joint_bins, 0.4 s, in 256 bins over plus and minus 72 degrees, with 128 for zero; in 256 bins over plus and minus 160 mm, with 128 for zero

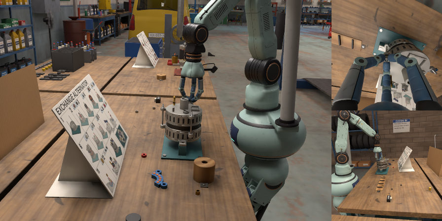R joints -33 3 123 -4 49 -42, 305 199 173, 1 0 -100, 20 98 0, 8, tips 0 -12 146, 10 6 146, -10 5 146. Torso joints 309. Base. Camera 358 1418 536, 4 -95 -32, -100 -5 3

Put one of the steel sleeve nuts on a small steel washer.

128 128 128 128 128 209 0 128 128 128 128 128 128 128 128 128 128 128 128 128
